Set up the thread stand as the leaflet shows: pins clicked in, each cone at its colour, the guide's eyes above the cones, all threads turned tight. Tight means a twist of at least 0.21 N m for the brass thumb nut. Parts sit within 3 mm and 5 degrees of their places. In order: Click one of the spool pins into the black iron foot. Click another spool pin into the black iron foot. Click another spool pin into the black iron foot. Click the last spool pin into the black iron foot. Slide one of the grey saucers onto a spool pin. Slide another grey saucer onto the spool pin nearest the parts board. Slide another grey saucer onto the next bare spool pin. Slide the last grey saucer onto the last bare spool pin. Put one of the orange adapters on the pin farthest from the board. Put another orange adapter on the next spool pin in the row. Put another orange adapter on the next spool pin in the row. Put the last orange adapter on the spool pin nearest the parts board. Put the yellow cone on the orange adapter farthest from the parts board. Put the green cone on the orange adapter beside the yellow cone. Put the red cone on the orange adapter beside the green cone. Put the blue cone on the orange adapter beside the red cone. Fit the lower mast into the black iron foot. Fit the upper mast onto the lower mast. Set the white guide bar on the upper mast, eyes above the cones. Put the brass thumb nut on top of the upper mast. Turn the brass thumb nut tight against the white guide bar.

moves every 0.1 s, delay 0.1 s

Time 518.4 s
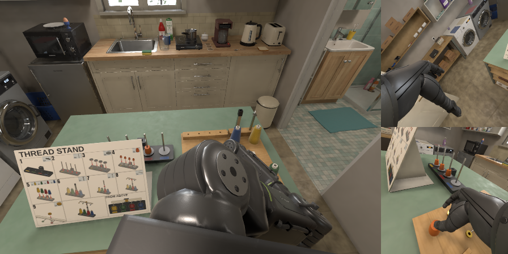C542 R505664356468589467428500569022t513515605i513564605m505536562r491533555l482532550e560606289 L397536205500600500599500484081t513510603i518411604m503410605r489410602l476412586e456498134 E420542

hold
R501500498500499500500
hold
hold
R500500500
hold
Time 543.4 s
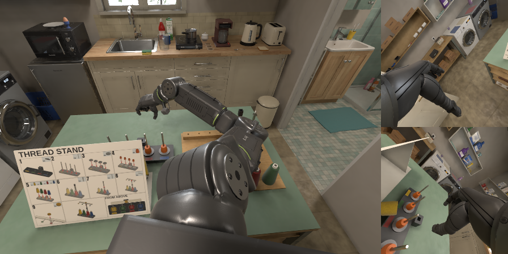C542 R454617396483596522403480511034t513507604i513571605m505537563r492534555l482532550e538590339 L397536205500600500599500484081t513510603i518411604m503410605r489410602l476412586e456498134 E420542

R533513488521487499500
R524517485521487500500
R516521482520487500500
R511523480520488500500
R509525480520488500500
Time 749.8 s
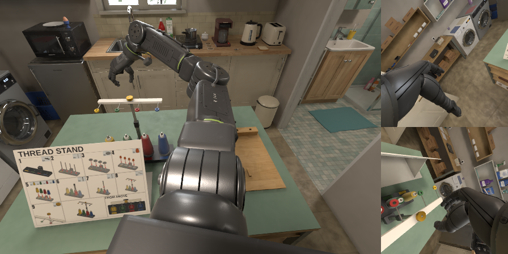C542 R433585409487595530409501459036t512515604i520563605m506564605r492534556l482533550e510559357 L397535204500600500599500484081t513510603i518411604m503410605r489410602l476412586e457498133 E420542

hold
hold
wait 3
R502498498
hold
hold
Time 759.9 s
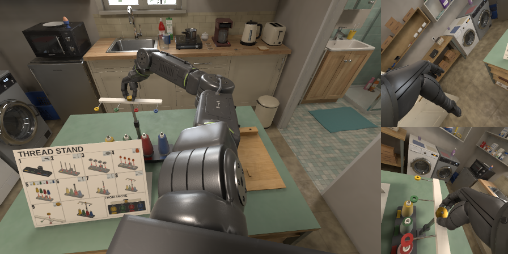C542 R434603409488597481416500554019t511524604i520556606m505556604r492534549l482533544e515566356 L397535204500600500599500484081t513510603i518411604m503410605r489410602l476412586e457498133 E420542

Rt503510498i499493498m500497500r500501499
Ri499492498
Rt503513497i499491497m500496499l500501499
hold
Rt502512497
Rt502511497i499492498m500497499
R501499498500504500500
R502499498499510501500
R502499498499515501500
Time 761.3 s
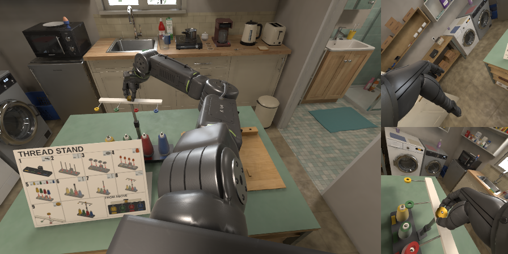C542 R434603409483597483430500572019t512524604i521556606m505556605r492536547l482535543e518570355 L397535204500600500599500484081t513510603i518411604m503410605r489410602l476412586e457498134 E420542

Rt503512497
hold
Rt504514496
hold
hold
R501498498500506501500i498490497
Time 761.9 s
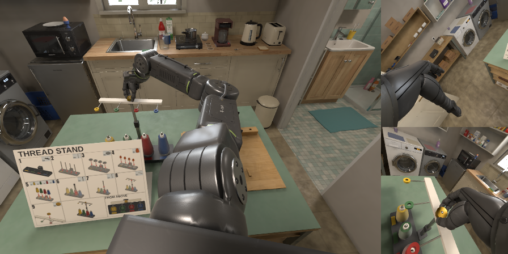C542 R434604409482597483431500572019t512524604i520556605m505556605r492536547l482535543e518570355 L397535204500600500599500484081t513510603i518411604m503410605r489410602l476412586e457498134 E420542

R501498498499513501500t503514496m500495499
R502499498499518502500
R502499498499518502500
R502498498500513501500
R501498498
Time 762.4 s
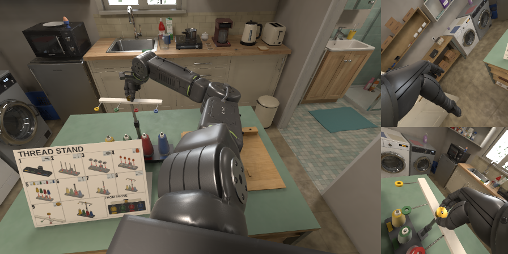C542 R435603409478596486446500584019t512524604i520556605m505555605r492536547l482535543e519571354 L397535204500600500599500484081t513510603i518411604m503410605r489410602l476412586e457498134 E420542

hold
hold
Rt502513496m500496498
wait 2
R501499498500506501500
R502499497499513502500t503515496i498489497m500495499
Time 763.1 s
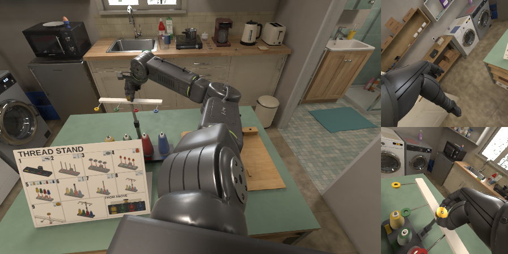C542 R435603409477597487449500586019t512524604i520556605m505556604r492536547l482535543e520571354 L397535204500600500599500484081t513510603i518411604m503410605r489410602l476412586e457498133 E420542

R502499497499518502500t503516495
R502498497499518502500
R501499498500513501500
hold
Rt504515496
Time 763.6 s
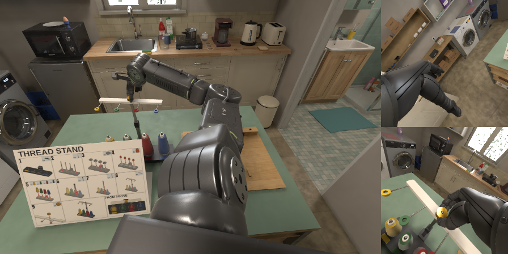C542 R435603409473596491468500595019t511524604i519556606m505556605r492536547l482535543e520572354 L397535204500600500599500484081t513510603i518411604m503410605r489410602l476412586e457498134 E420542

hold
hold
R502499498500506501500e500496501
R502499498500513501500
R502499497500518502500t503513496i499490497m500496499
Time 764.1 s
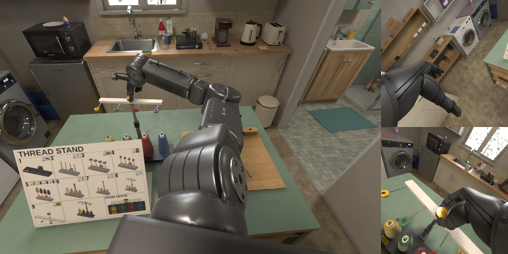C542 R435604409472596492472500596019t512524604i519556606m505556605r492536547l482535543e520572354 L397536204500600500599500484081t513510603i518411604m503410605r489410602l476412586e457498134 E420542

R501499497500518502500
R501499498500513502500
hold
hold
Rt504514496m500495498
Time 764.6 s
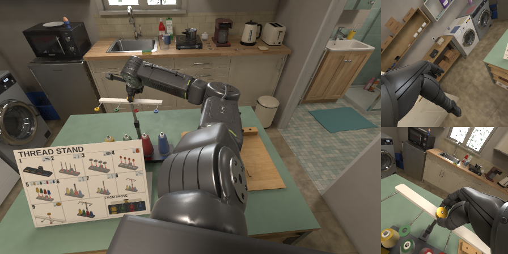C542 R435604409469595498491499600019t511524604i520556605m505556605r492536547l482535543e519571354 L397536204500600500599500484081t513510603i518411604m503410605r489410602l476412586e457498134 E420542

Rt504516495i498488496m500494498
Rt505518494i498487496m500493498
Rt505520493
Ri498486495m500492497
hold
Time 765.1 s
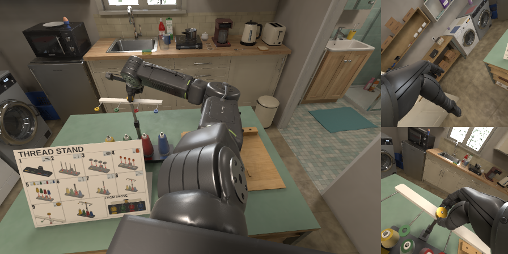C542 R435604409469595498491499600019t512524604i519556605m505555605r492536547l482535543e519571354 L397536204500600500599500484081t513510603i518411604m503410605r489410602l476412586e457498134 E420542

hold
R501498498500506500500m500493498
R501498497500512501500
R501498497500516501500
R501499497500517502500t504513497i499490497m500496499r500501499
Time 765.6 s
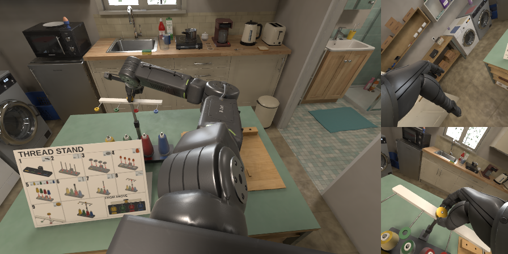C542 R435604408469595500499500600019t512524604i519556605m505555605r492536547l482535543e519570354 L397536204500600500599500484081t513510603i518411604m503410605r489410602l476412586e457498134 E420542

R501499498500512501500
Rt504512497
Rt504513496
Rt504514496
Rt504516495i499489496m500495498
Rt504518494i498488496m500494498
Rt505519494i498487496m500493498
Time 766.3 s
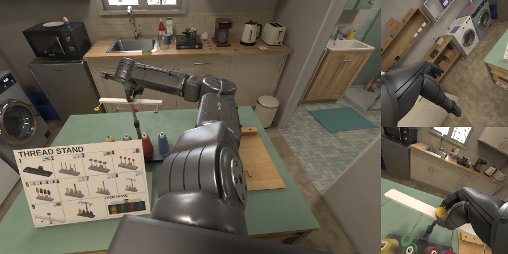C542 R435604409468595504512500599019t512523604i520556605m505555605r492536547l482535542e517568355 L397536204500600500599500484081t513510603i518411604m503410605r489410602l476412586e457498134 E420542

Rt505520493
Rt505521493
Rt505520493
R502499498500503502500
R502499497501509503500t505518494
R502499497501513505500
R501499497501516505500
R501499498501514505500t506516495i498488496m500493497
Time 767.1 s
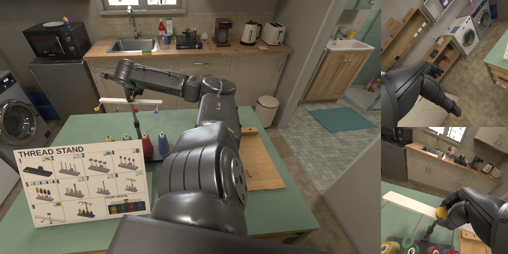C542 R435604408466594507519499598019t511524604i520556605m505556605r492536547l482535542e517568355 L397536204500600500599500484081t513510603i518411604m503410605r489410602l476412586e457498134 E420542

R501499498
Rt507515496
hold
Rt508516495m499492497
hold
hold
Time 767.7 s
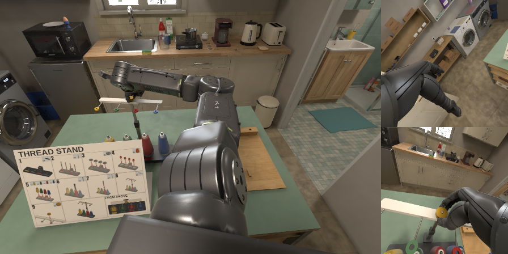C542 R435604408463592512531500595019t510524604i520556605m506557605r492536547l482535542e516567355 L397536204500600500599500484081t513510603i518411604m503410605r489410602l476412586e457498134 E420542

Rt504509498i499494498m500496499
Rt500499500i500499500m501500500
R502499498500500500500i500501500m500501500
R501499498500498500500t500498500i500501500m500502500
R501497499500491498500t500498500i500502500m500503500
R501496500499481495500t500497500i500502500m500503500e505503499
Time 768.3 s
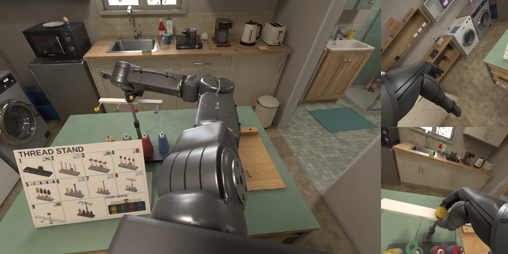C542 R435604408463592511530500596024t509522604i520558606m506558605r492536547l482535542e516567355 L397536204500600500599500484081t513510603i518411604m503410605r489410602l476412586e457498134 E420542

R500494501499468491500t501495500i500505500m500504500r500499503l500499503
R500494501499457488500t502495501i500504500m499503500
R499494501501451487500r500498506l500499505
R499494501504448486500t502499500r500500503l500499503
R499494501506448487500r499500503l500500501
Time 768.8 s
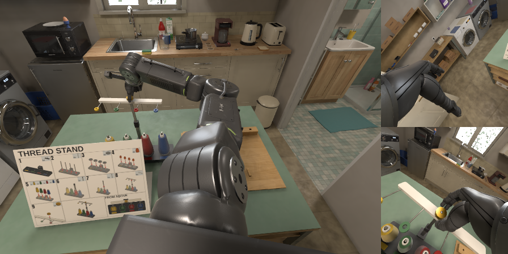C542 R434602408477597494477500597034t511516605i520563606m505563605r492535551l482534547e518569355 L397535205500600500599500484081t513510603i518411604m503410605r489410602l476412586e457498134 E420542

R499494500508448488500t501500500r500500502l500500501
R499494499511448488500r500500502
R499494497514447488500
R499494496517446489500r500499502l501499502e495487502
R500494496519446491500
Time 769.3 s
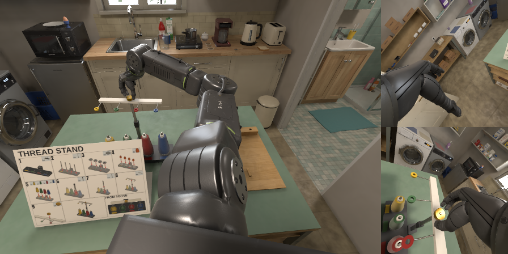C542 R434600409499600500416500554034t512516605i520563606m505563605r492535554l481533548e516566356 L397535204500600500599500484081t513510603i518411604m503410605r489410602l476412586e457498134 E420542

R501495496521446494500l501500501
R502495496521448497500l500500501
R503495496520452501500
R503496497517459502500
R503497497511472502500
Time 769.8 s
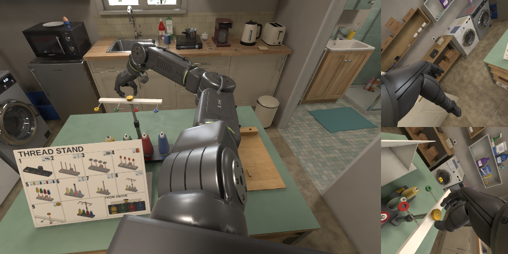C542 R434598408494596528402499482034t512516605i520563606m505563605r492534556l482533550e515565356 L397535204500600500599500484081t513510603i518411604m503410605r489410602l476412586e457498134 E420542

R502498498506486501500
hold
hold
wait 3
Rt501499500i500501500m500499500
Rt500494501i498507501m499491495
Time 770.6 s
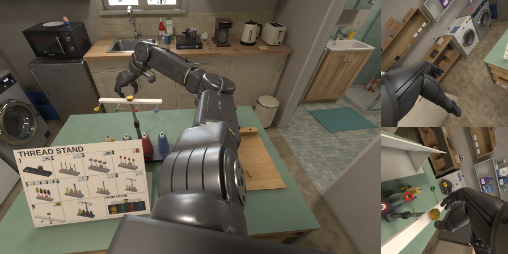C542 R434598408487593533406500465034t512516605i520563606m505563605r492534556l482532550e515566356 L397535204500600500599500484081t513510603i518411604m503410605r489410602l476412586e457498134 E420542

Rt500484501i496517501m499479482
Rt500478499i495520499m500475466
R501499498t500480498i495518497m500484468
hold
Rm501499492
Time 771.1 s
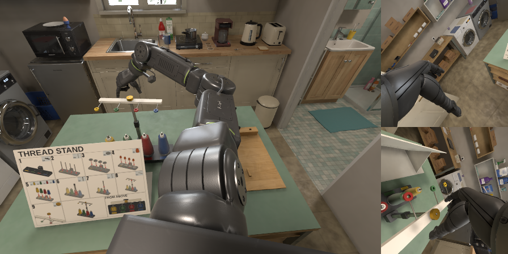C542 R434598408487593533406500465056t512493604i514586605m505537570r492534556l482532550e515566356 L397535204500600500599500484081t513510603i518411604m503410605r489410602l476412586e457498134 E420542

Rm500499495
Rm500500496
R501499498504499502500t500509501i499495501
R501500496512498506500t500515501i499489501
R502502495523497511500t500515501i499489501e525537486
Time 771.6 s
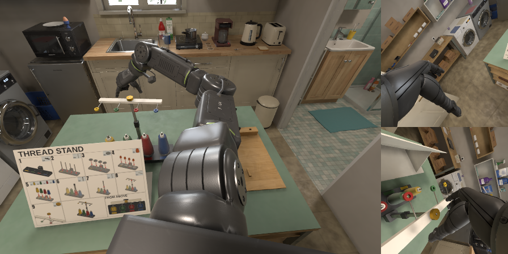C542 R434598408486592535407500464053t512495604i513586605m505536563r492534556l482532550e516566356 L397535204500600500599500484081t513510603i518411604m503410605r489410602l476412586e457498134 E420542

R504503494535495516500t500512500i500488500e533551477
R505503494542495519500t500512500i500488500e536554470
R505502494542494520500t500506500i500488500
R504503495534496516500t500505500i500495500
R502507496520497510500i500495500
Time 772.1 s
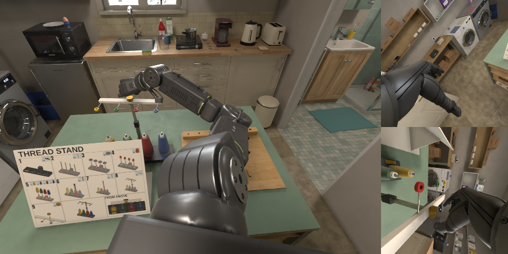C542 R434599408464559572410497457026t512512605i512566605m505536563r492534556l482532550e528586347 L397535204500600500599500484081t513510603i518411604m503410605r489410602l476412586e456498134 E420542

R501510498509499504500
R500512499i500496500m500500499
R501511499t501512498i501487498m500500498r500500498l500501498
R501508499t500503500i500496500m500501500r500500499l501500500
R502505498t500499500i500503500m500500501r500500501
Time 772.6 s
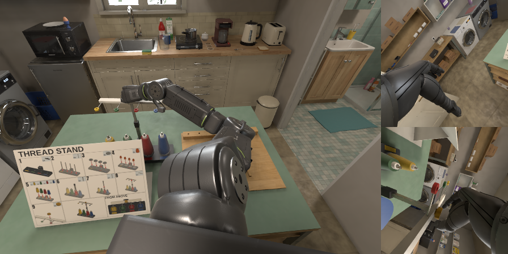C542 R434603408460547578411498455015t513519604i513558605m505536561r492534555l482533549e531593342 L397536205500600500599500484081t513510603i518411604m503410605r489410602l476412586e457498134 E420542

Ri500507501r500500501l500500501
Ri500504500
hold
hold
hold
hold
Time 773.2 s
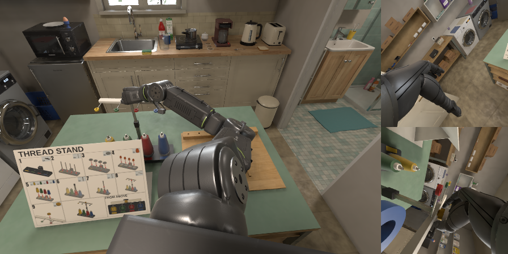C542 R434604408460547578411498455021t512515604i513563605m505536563r492534556l482533550e531593341 L397536205500600500599500484081t513510603i518411604m503410605r489410602l476412586e456498134 E420542

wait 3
R500499499t500506500i500495500
R499499500t500511500i500489500
Rt500505500i500496500m500500499
Rt502515496i502486496m500500498r500500498l500500498
Rt503527490i504475490m500500497
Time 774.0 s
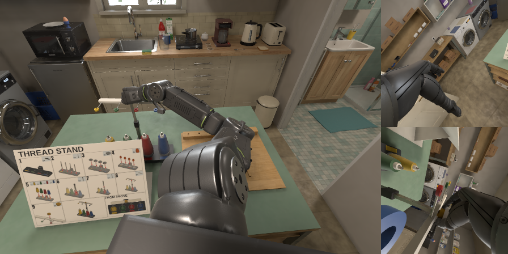C542 R434604408460547578411498455013t512521605i513558606m505536562r492534556l482533550e530593342 L397536205500600500599500484081t513510603i518411604m503410605r489410602l476412586e456498134 E420542

R501498498500501500500t504533485i505469485r500500497l501500498
Rm500500497l501501498
Rt504532485i505469485r500500498
R501499499500504500500i505469485m500500497r500500498l500500498
R500499498500507500500r500500498l500500498
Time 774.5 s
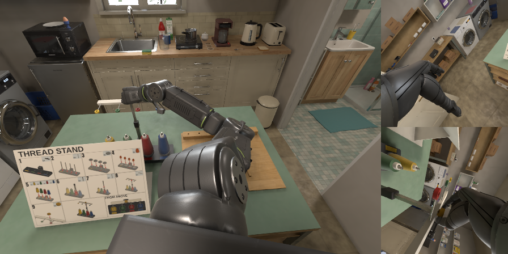C542 R434604408461547579410498456009t513524604i513556605m505536558r492534552l482534547e530593341 L397536205500600500599500484081t513510603i518411604m503410605r489410602l476412586e456498134 E420542

R500498498501511500500
R499498497501514500500m500500497r500500498l500500498
R499498497500517501500
R498498498500520501500
R498498498500522501500m500501499r500501498l500501499
